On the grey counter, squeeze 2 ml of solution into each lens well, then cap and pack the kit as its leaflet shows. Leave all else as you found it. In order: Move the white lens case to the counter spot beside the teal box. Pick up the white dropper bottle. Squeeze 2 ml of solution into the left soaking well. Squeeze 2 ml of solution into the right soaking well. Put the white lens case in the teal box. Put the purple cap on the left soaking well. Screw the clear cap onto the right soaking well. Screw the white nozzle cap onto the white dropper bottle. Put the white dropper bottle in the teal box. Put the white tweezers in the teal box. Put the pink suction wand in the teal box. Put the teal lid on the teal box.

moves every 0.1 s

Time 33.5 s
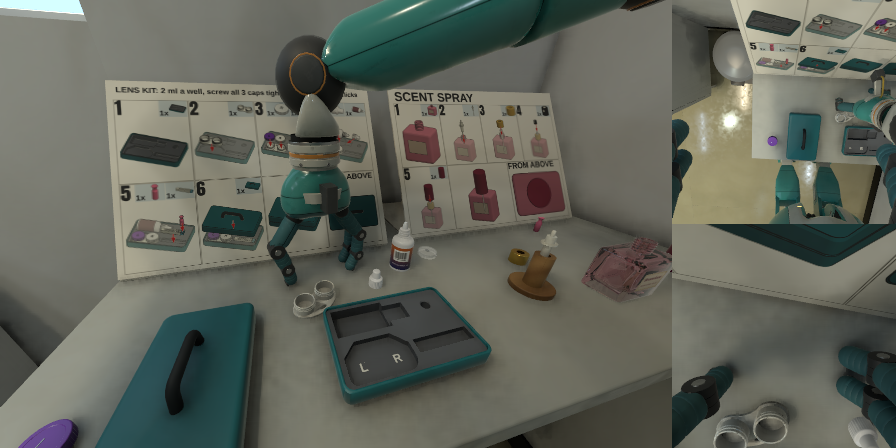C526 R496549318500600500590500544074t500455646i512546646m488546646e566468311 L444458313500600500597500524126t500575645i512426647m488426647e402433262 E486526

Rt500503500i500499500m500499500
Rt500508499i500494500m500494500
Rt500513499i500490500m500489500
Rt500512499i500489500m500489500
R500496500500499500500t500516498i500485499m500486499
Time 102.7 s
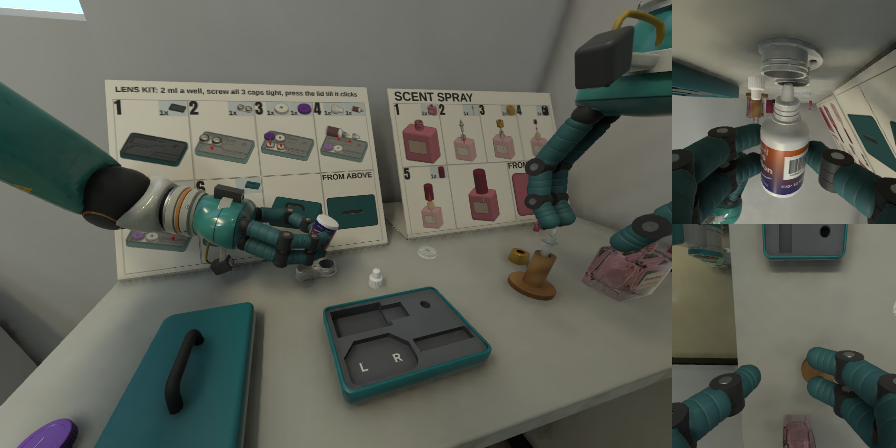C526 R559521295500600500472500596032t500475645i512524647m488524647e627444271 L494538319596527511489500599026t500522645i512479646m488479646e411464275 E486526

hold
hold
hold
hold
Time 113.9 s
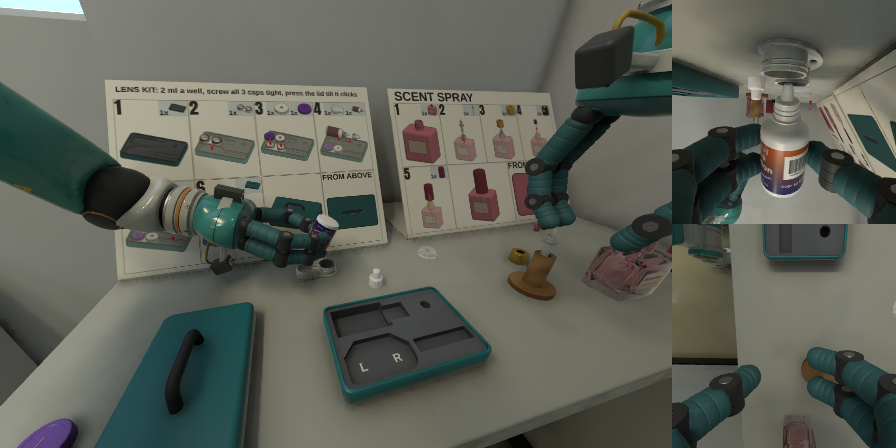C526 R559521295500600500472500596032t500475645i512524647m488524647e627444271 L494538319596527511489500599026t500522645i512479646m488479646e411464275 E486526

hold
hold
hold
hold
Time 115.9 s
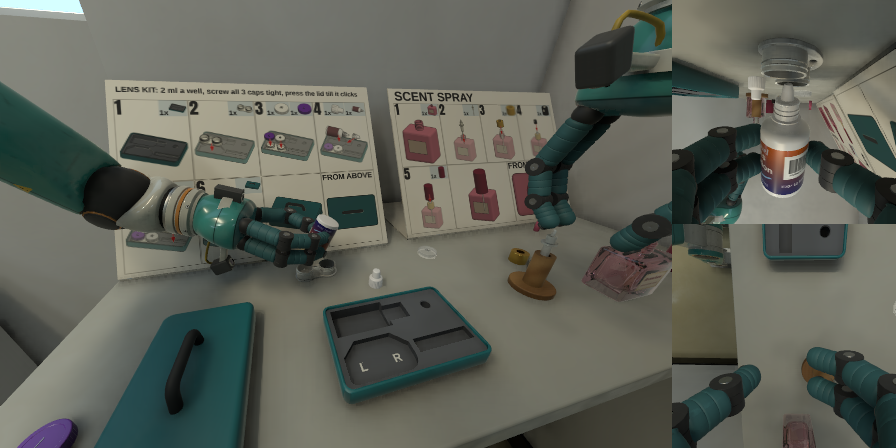C526 R559521295500600500472500596032t500475645i512524647m488524647e627444271 L494538319596527511489500599026t500522645i512479646m488479646e411464275 E486526

hold
hold
hold
hold
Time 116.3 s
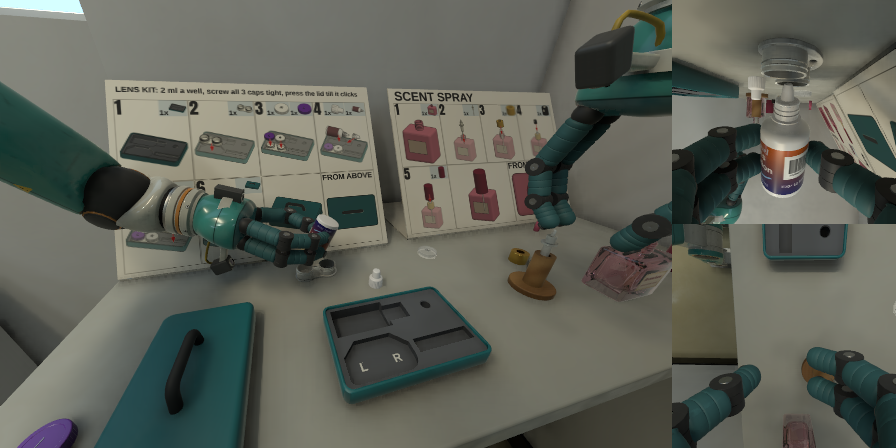C526 R559521295500600500472500596032t500475645i512524647m488524647e627444271 L494538319596527511489500599026t500522645i512479646m488479646e411464275 E486526

hold
hold
hold
hold
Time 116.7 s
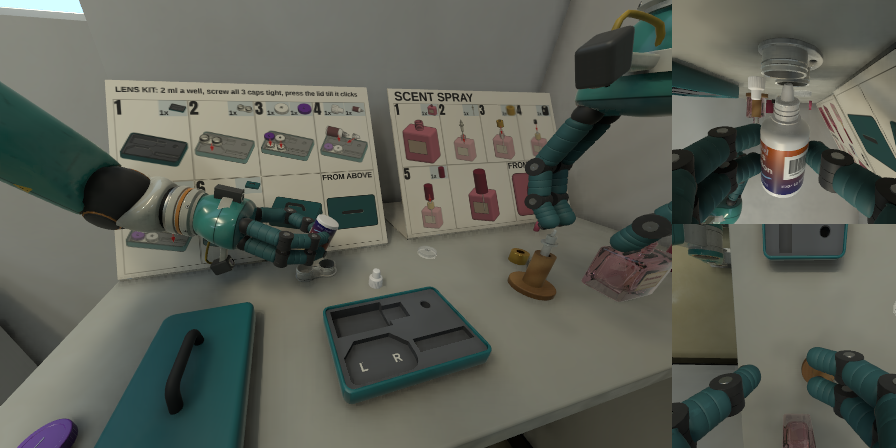C526 R559521295500600500472500596032t500475645i512524647m488524647e627444271 L494538319596527511489500599026t500522645i512479646m488479646e411464275 E486526

hold
hold
hold
hold
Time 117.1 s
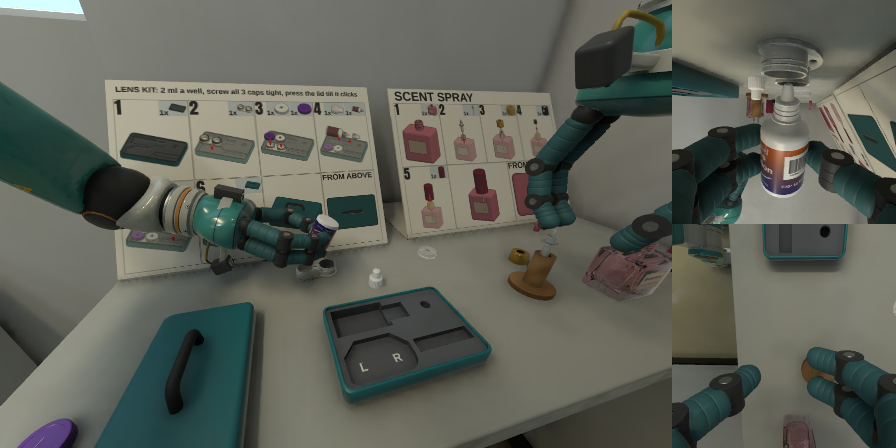C526 R559521295500600500472500596032t500475645i512524647m488524647e627444271 L494538319596527511489500599026t500522645i512479646m488479646e411464275 E486526

Li500509498m500511497
hold
hold
hold
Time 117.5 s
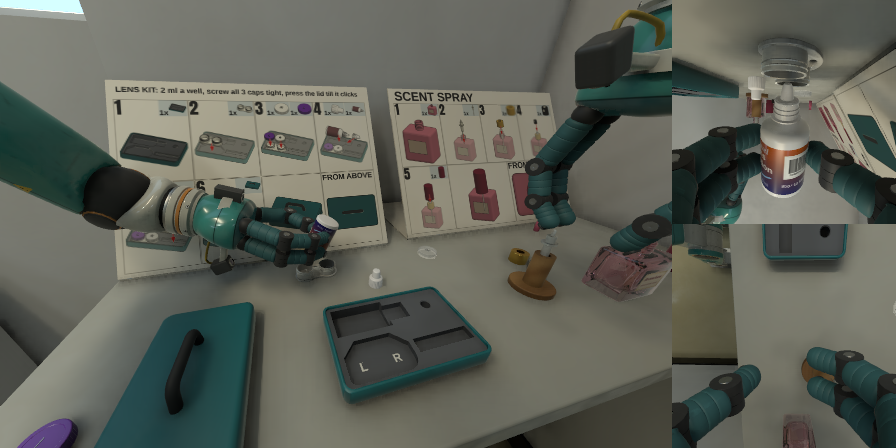C526 R559521295500600500472500596032t500475645i512524647m488524647e627444271 L494538319596527511489500599026t500522645i512479647m488479646e411464275 E486526

hold
hold
hold
hold
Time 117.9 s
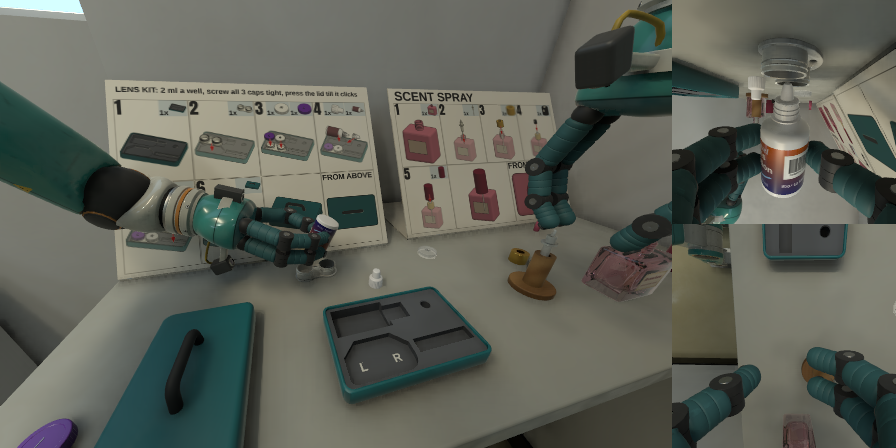C526 R559521295500600500472500596032t500475645i512524647m488524647e627444271 L494538319596527511489500599026t500522645i512479647m488479646e411464275 E486526

hold
hold
hold
hold
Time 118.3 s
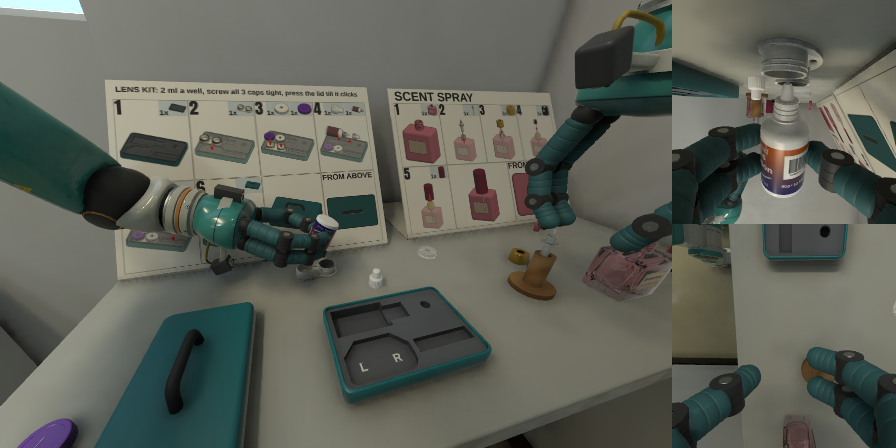C526 R559521295500600500472500596032t500475645i512524647m488524647e627444271 L494538319596527511489500599026t500522645i512479647m488479646e411464275 E486526

hold
hold
hold
hold
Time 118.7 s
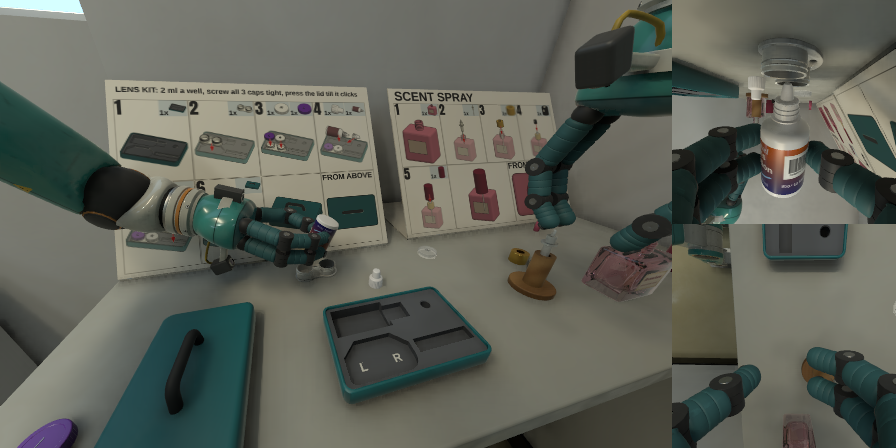C526 R559521295500600500472500596032t500475645i512524647m488524647e627444271 L494538319596527511489500599026t500522645i512479647m488479646e411464275 E486526

hold
hold
hold
hold
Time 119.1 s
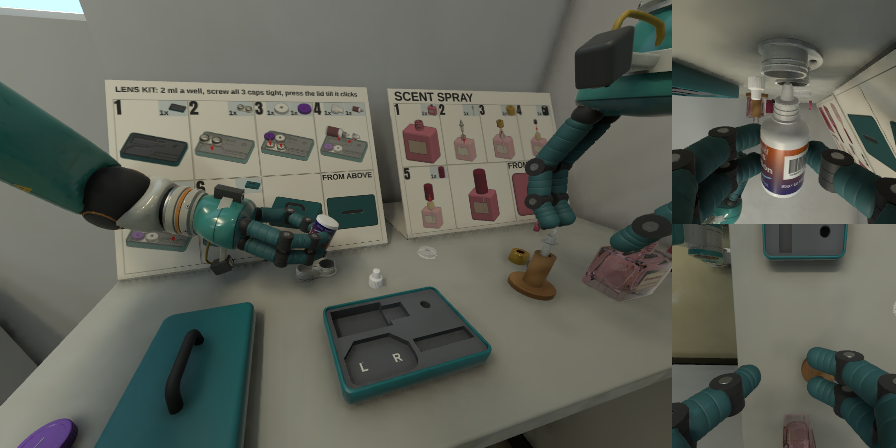C526 R559521295500600500472500596032t500475645i512524647m488524647e627444271 L494538319596527511489500599026t500522645i512479647m488479646e411464275 E486526

hold
hold
hold
hold
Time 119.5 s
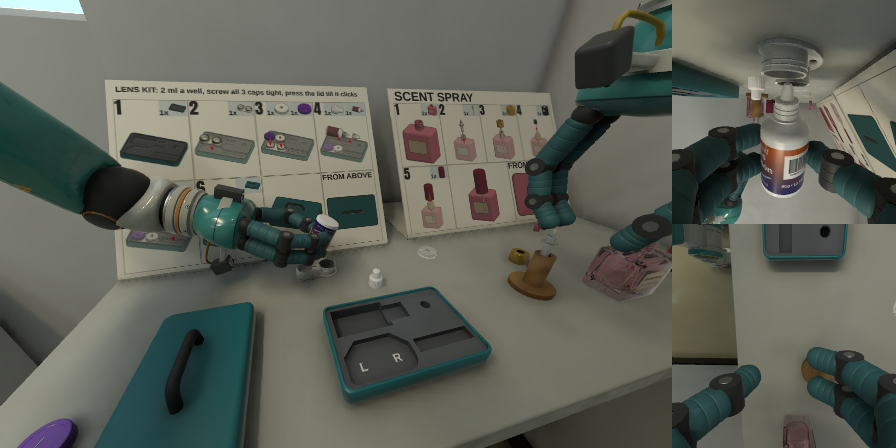C526 R559521295500600500472500596032t500475645i512524647m488524647e627444271 L494538319596527511489500599026t500522645i512479647m488479646e411464275 E486526

hold
hold
hold
hold
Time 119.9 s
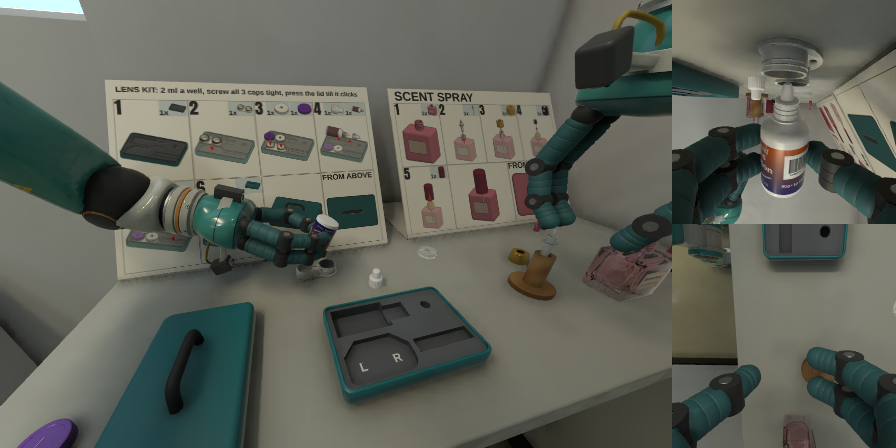C526 R559521295500600500472500596032t500475645i512524647m488524647e627444271 L494538319596527511489500599026t500522645i512479647m488479646e411464275 E486526

hold
hold
hold
hold
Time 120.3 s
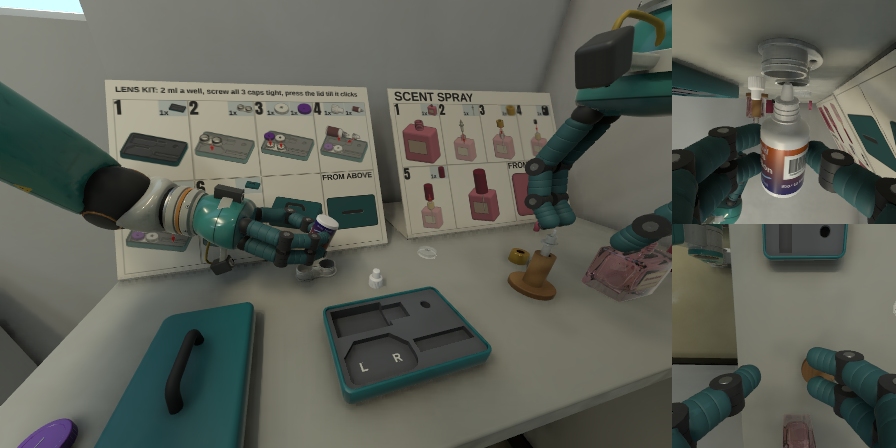C526 R559521295500600500472500596032t500475645i512524647m488524647e627444271 L494538319596527511489500599026t500522645i512479647m488479646e411464275 E486526

hold
hold
hold
hold
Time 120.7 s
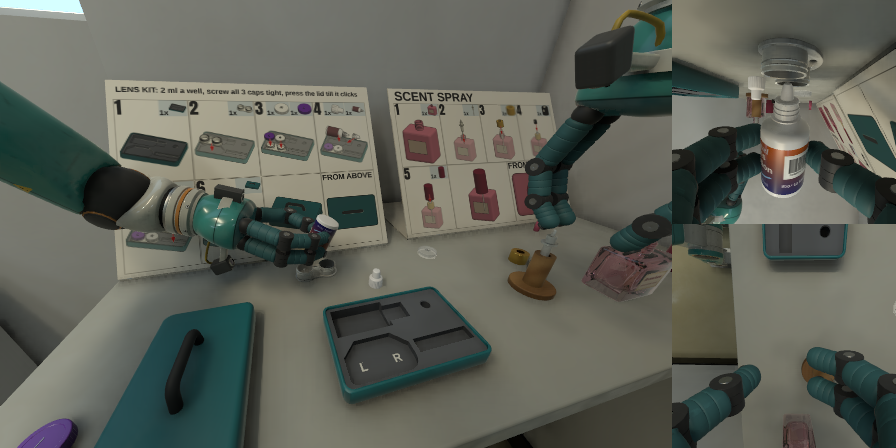C526 R559521295500600500472500596032t500475645i512524647m488524647e627444271 L494538319596527511489500599026t500522645i512479647m488479646e411464275 E486526

hold
hold
hold
hold
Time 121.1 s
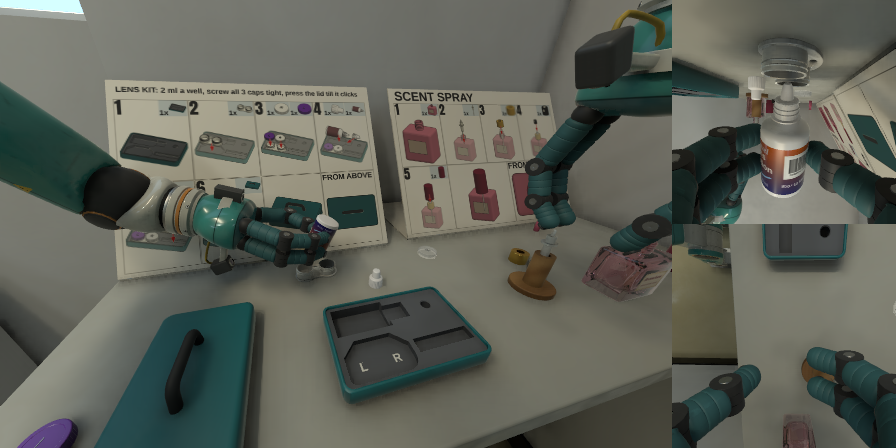C526 R559521295500600500472500596032t500475645i512524647m488524647e627444271 L494538319596527511489500599026t500522645i512479647m488479646e411464275 E486526

hold
hold
hold
hold
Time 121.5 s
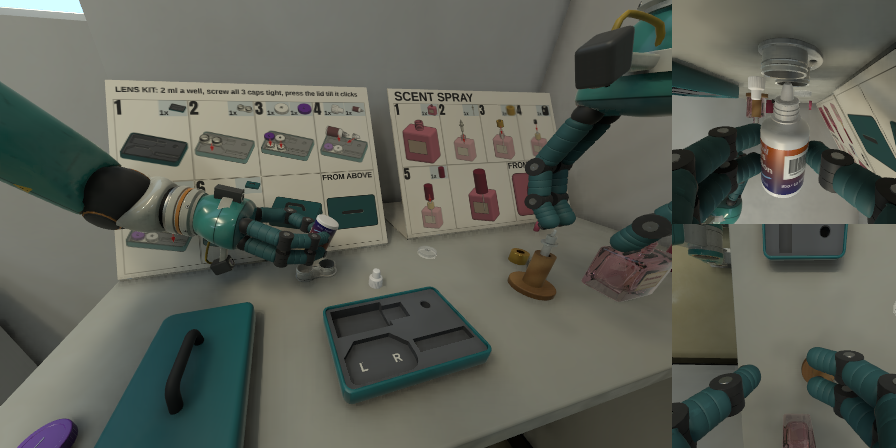C526 R559521295500600500472500596032t500475645i512524647m488524647e627444271 L494538319596527511489500599026t500522645i512479647m488479646e411464275 E486526

hold
hold
hold
hold
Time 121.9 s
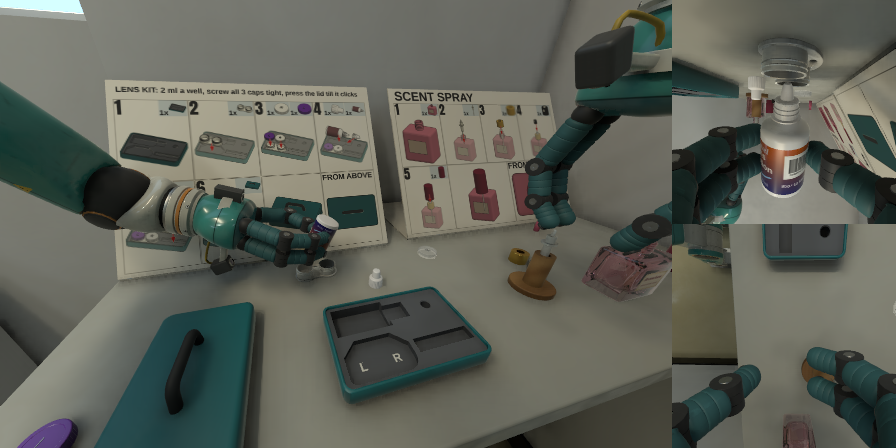C526 R559521295500600500472500596032t500475645i512524647m488524647e627444271 L494538319596527511489500599026t500522645i512479647m488479646e411464275 E486526

hold
hold
hold
hold
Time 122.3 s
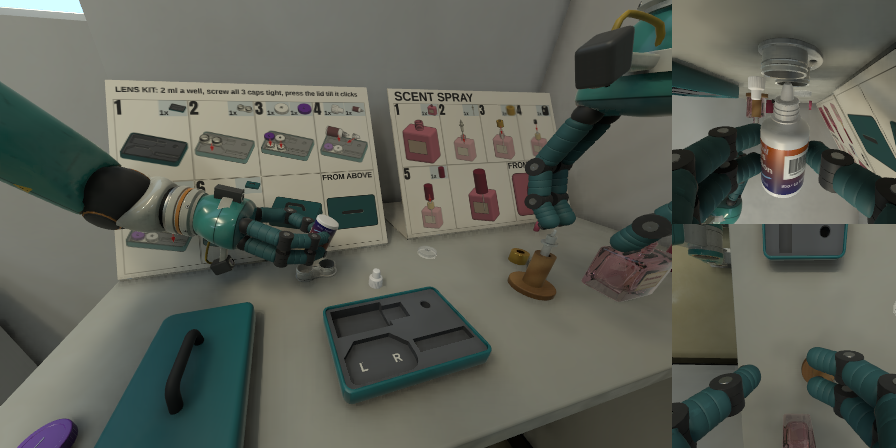C526 R559521295500600500472500596032t500475645i512524647m488524647e627444271 L494538319596527511489500599026t500522645i512479647m488479646e411464275 E486526

hold
hold
hold
hold
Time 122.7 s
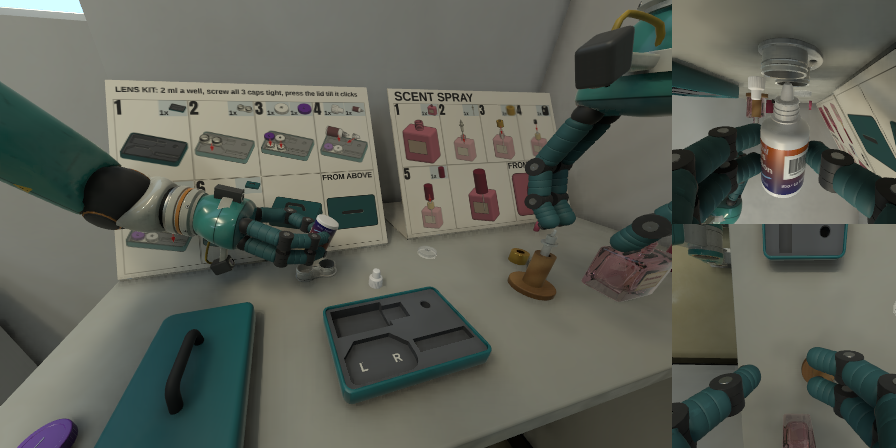C526 R559521295500600500472500596032t500475645i512524647m488524647e627444271 L494538319596527511489500599026t500522645i512479647m488479646e411464275 E486526

hold
hold
hold
hold
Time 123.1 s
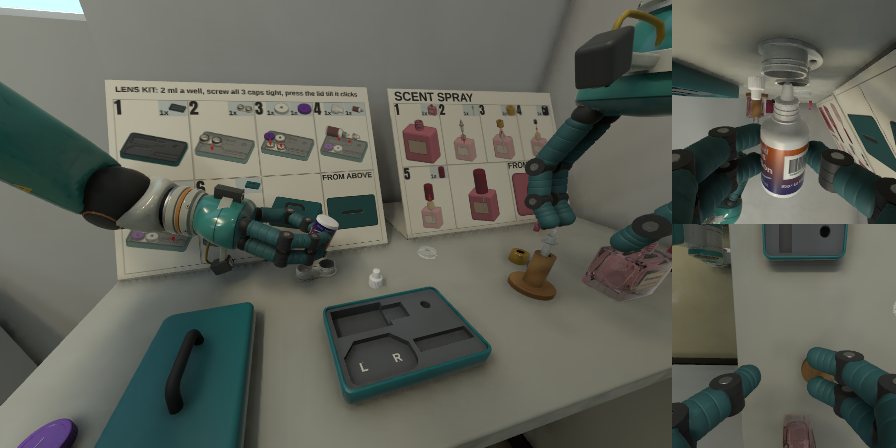C526 R559521295500600500472500596032t500475645i512524647m488524647e627444271 L494538319596527511489500599026t500522645i512479647m488479646e411464275 E486526

hold
hold
Lt500488496i500510497
hold
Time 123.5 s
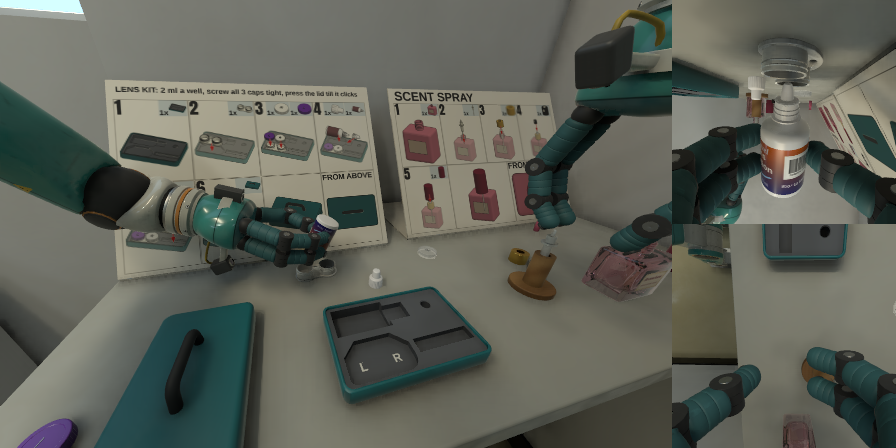C526 R559521295500600500472500596032t500475645i512524647m488524647e627444271 L494538319596527511489500599026t500522645i512479647m488479646e411464275 E486526

hold
hold
hold
hold
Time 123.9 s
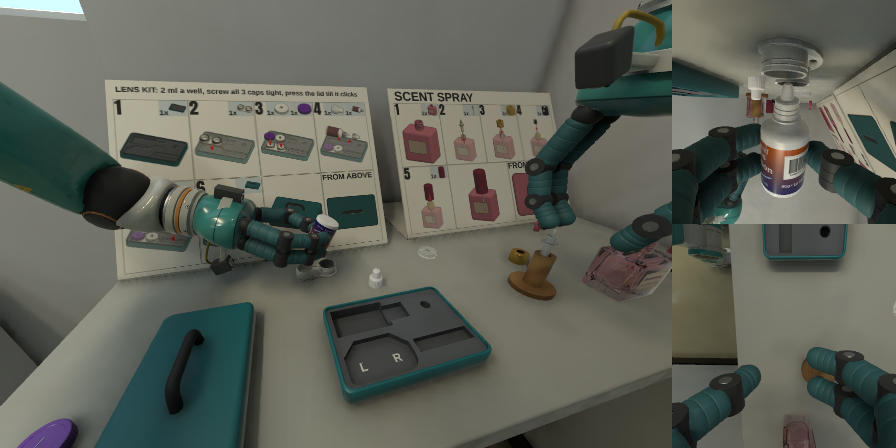C526 R559521295500600500472500596032t500475645i512524647m488524647e627444271 L494538319596527511489500599026t500522645i512479647m488479646e411464275 E486526

hold
hold
hold
hold
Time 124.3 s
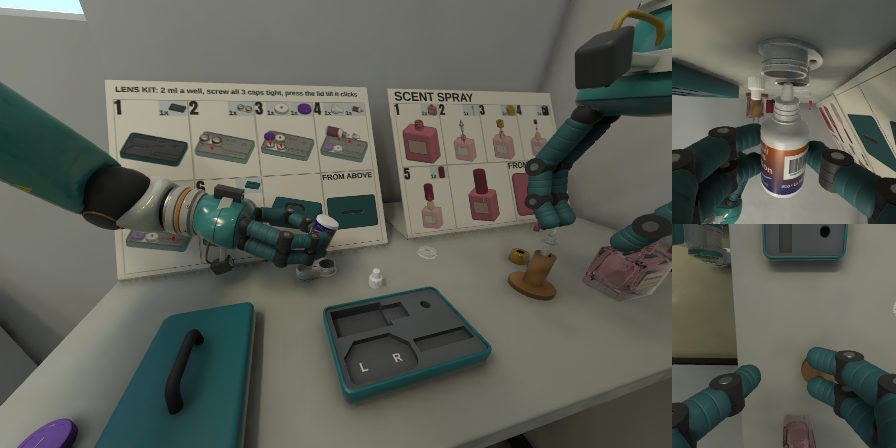C526 R559521295500600500472500596032t500475645i512524647m488524647e627444271 L494538319596527511489500599026t500522645i512479647m488479646e411464275 E486526

hold
hold
hold
hold
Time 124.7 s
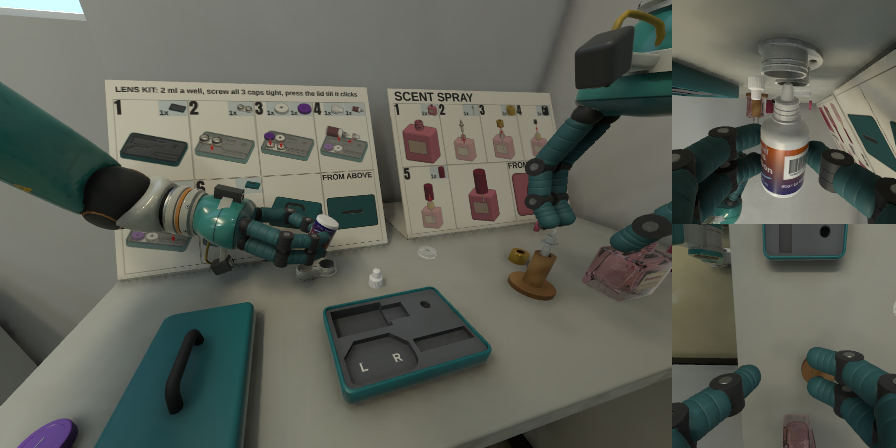C526 R559521295500600500472500596032t500475645i512524647m488524647e627444271 L494538319596527511489500599026t500522645i512479647m488479646e411464275 E486526

hold
hold
hold
hold
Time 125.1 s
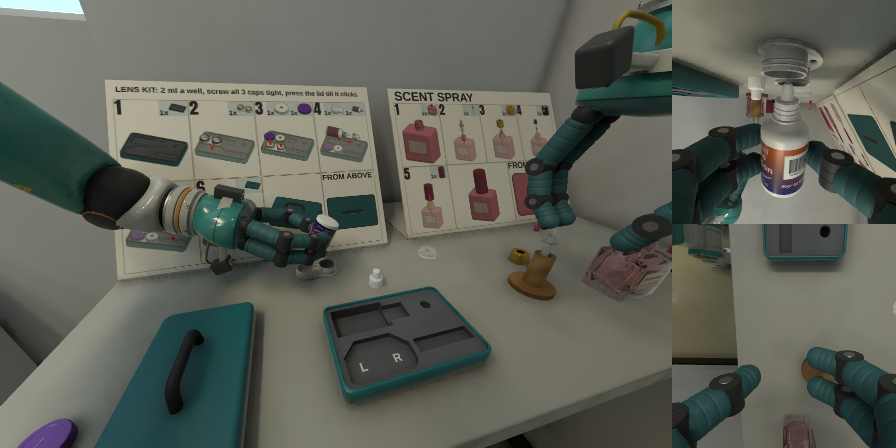C526 R559521295500600500472500596032t500475645i512524647m488524647e627444271 L494538319596527511489500599026t500522645i512479647m488479646e411464275 E486526

hold
hold
hold
hold
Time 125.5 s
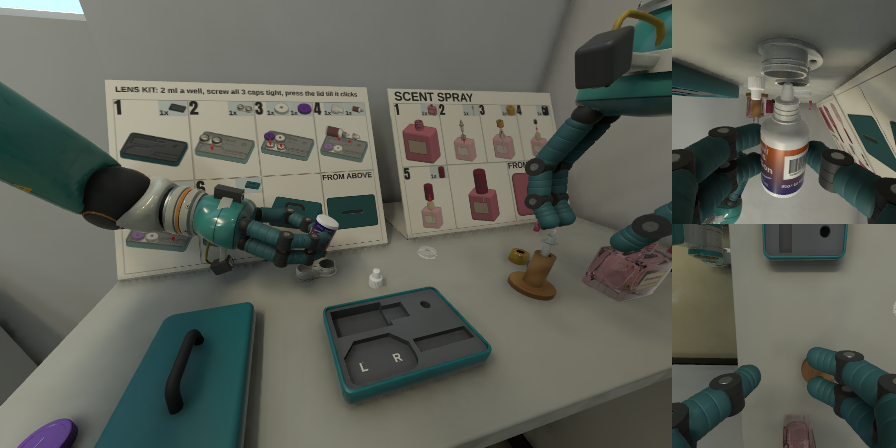C526 R559521295500600500472500596032t500475645i512524647m488524647e627444271 L494538319596527511489500599026t500522645i512479647m488479646e411464275 E486526

hold
hold
hold
hold
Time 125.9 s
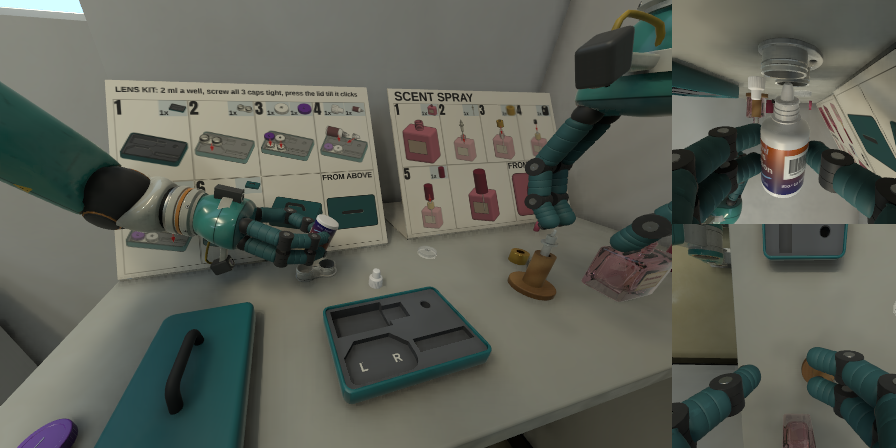C526 R559521295500600500472500596032t500475645i512524647m488524647e627444271 L494538319596527511489500599026t500522645i512479647m488479646e411464275 E486526

hold
hold
hold
hold
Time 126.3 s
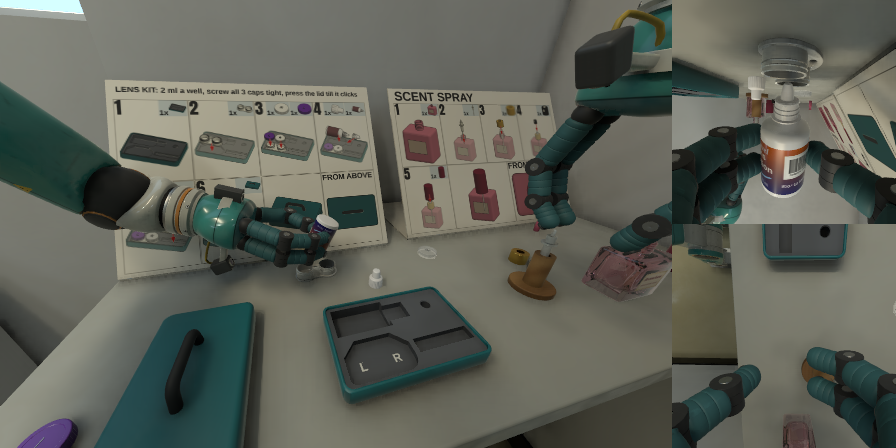C526 R559521295500600500472500596032t500475645i512524647m488524647e627444271 L494538319596527511489500599026t500522645i512479647m488479646e411464275 E486526

hold
hold
hold
hold
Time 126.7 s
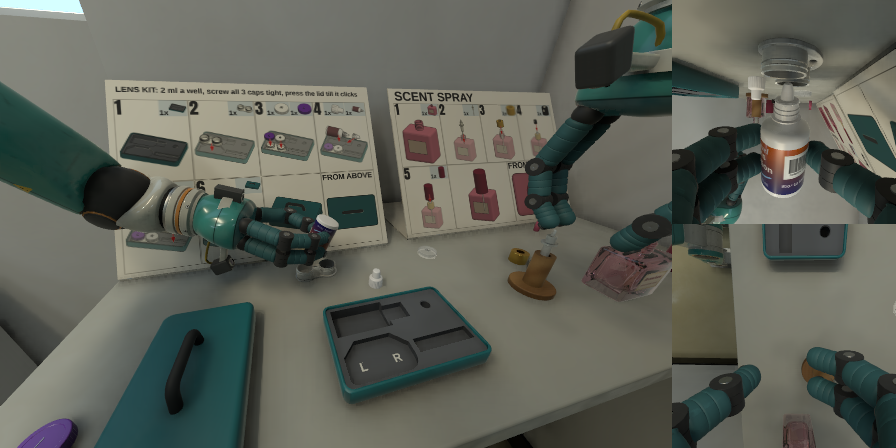C526 R559521295500600500472500596032t500475645i512524647m488524647e627444271 L494538319596527511489500599026t500522645i512479647m488479646e411464275 E486526

hold
hold
hold
hold
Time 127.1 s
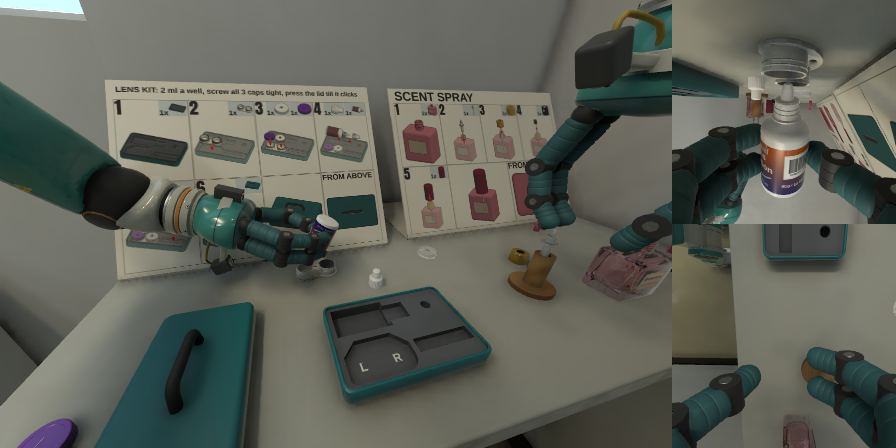C526 R559521295500600500472500596032t500475645i512524647m488524647e627444271 L494538319596527511489500599026t500522645i512479647m488479646e411464275 E486526

hold
hold
hold
hold
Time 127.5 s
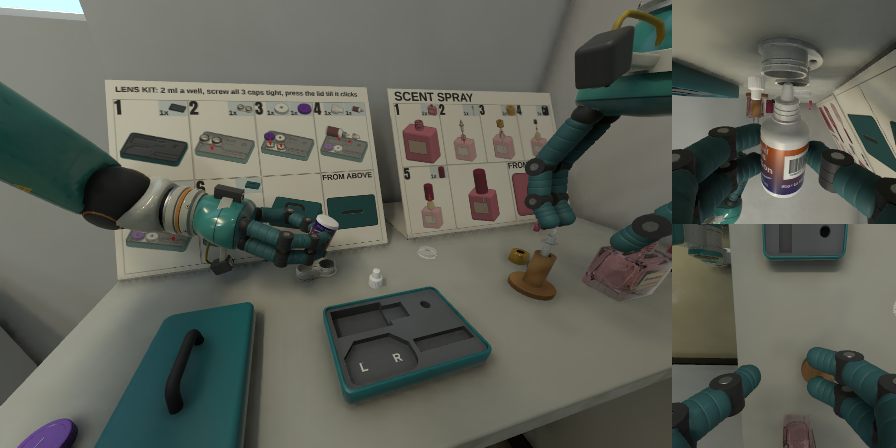C526 R559521295500600500472500596032t500475645i512524647m488524647e627444271 L494538319596527511489500599026t500522645i512479647m488479646e411464275 E486526

hold
hold
hold
hold
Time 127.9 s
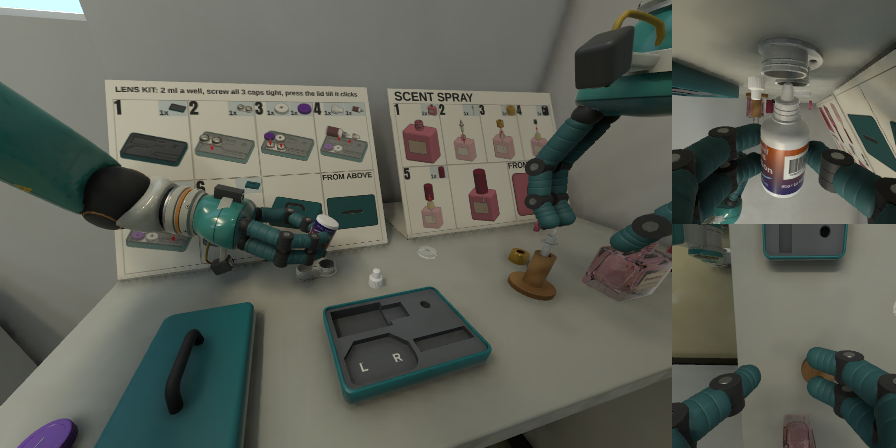C526 R559521295500600500472500596032t500475645i512524647m488524647e627444271 L494538319596527511489500599026t500522645i512479647m488479646e411464275 E486526

hold
hold
hold
hold
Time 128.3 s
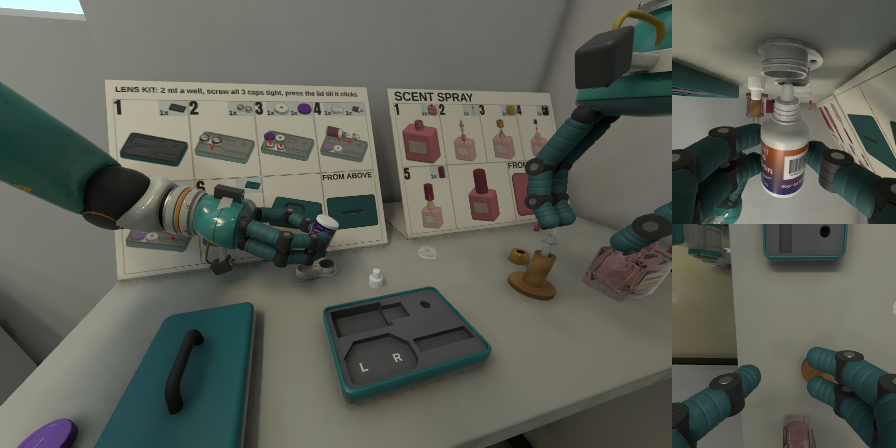C526 R559521295500600500472500596032t500475645i512524647m488524647e627444271 L494538319596527511489500599026t500522645i512479647m488479646e411464275 E486526

hold
hold
hold
hold
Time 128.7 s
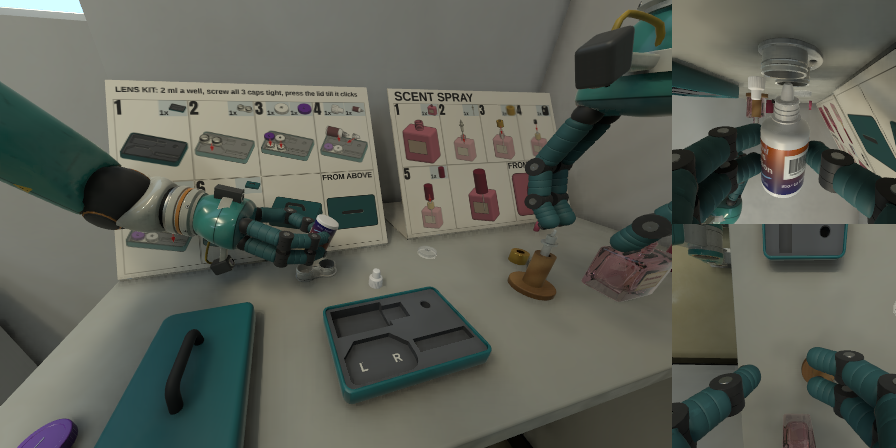C526 R559521295500600500472500596032t500475645i512524647m488524647e627444271 L494538319596527511489500599026t500522645i512479647m488479646e411464275 E486526

hold
hold
hold
hold
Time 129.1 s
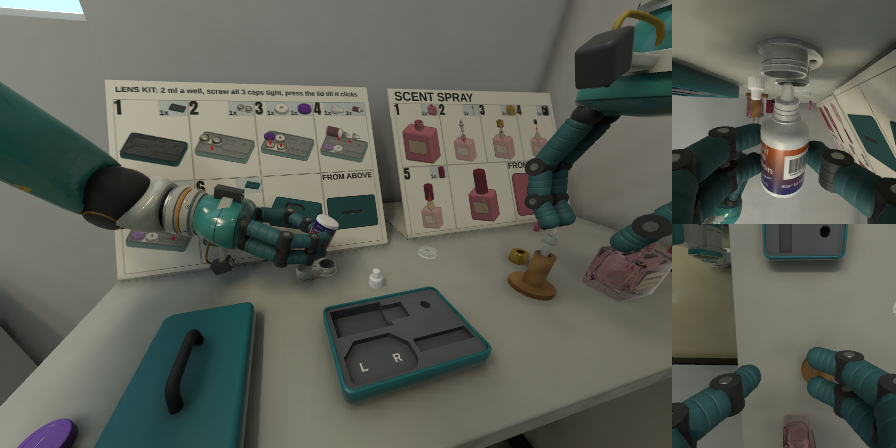C526 R559521295500600500472500596032t500475645i512524647m488524647e627444271 L494538319596527511489500599026t500522645i512479647m488479646e411464275 E486526

hold
hold
hold
hold
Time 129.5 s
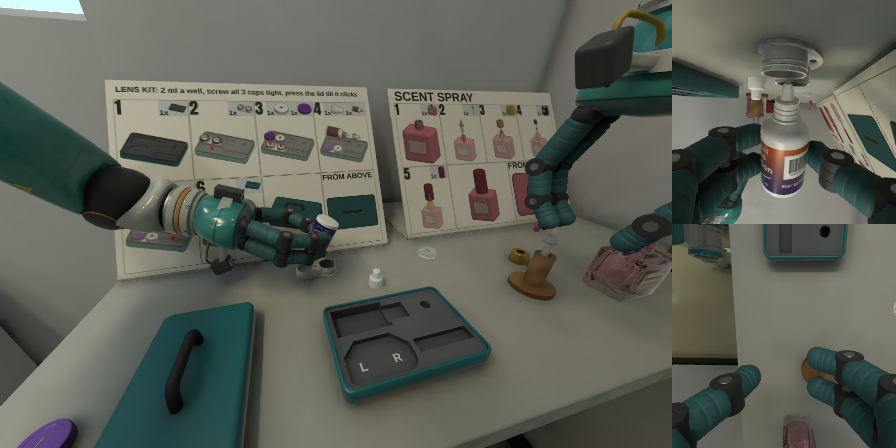C526 R559521295500600500472500596032t500475645i512524647m488524647e627444271 L494538319596527511489500599026t500522645i512479647m488479646e411464275 E486526

hold
hold
hold
hold
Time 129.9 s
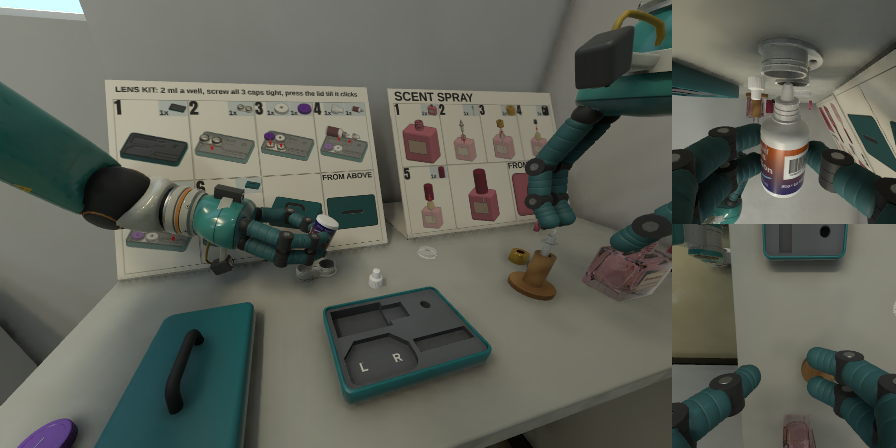C526 R559521295500600500472500596032t500475645i512524647m488524647e627444271 L494538319596527511489500599026t500522645i512479647m488479646e411464275 E486526

hold
hold
hold
hold
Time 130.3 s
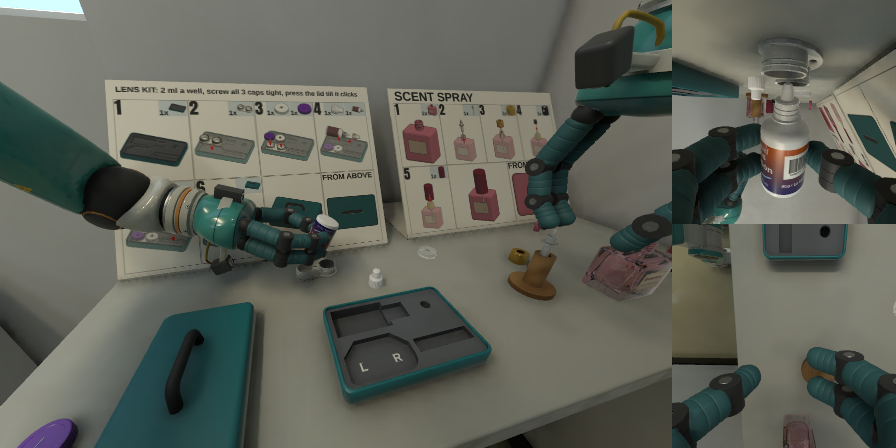C526 R559521295500600500472500596032t500475645i512524647m488524647e627444271 L494538319596527511489500599026t500522645i512479647m488479646e411464275 E486526

hold
hold
hold
hold
